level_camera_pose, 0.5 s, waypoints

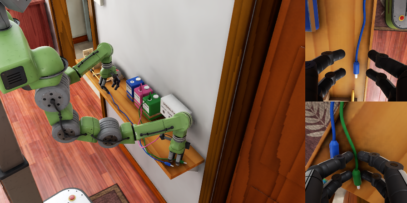R 117 1125 945, -4 100 2, 37 0 93, 5, tips 18 -11 147, 18 10 147, -18 15 146, -18 -15 146. L -245 1082 1452, 3 100 -4, -84 0 -55, 36, tips 19 26 147, 18 -26 146, -18 -26 147, -18 26 147. Base. Camera 1140, 0 63 78, 100 -1 0
R529781486496600502537500593005t500500500i500500500m500500500r500500500 L439770613503600496416500445036t500500500i500500500m500500500r500500500 B500500500

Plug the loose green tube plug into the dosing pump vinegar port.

R529782486495600502537500593000t500510499i500488498m500497499r500503499 Lm500499500
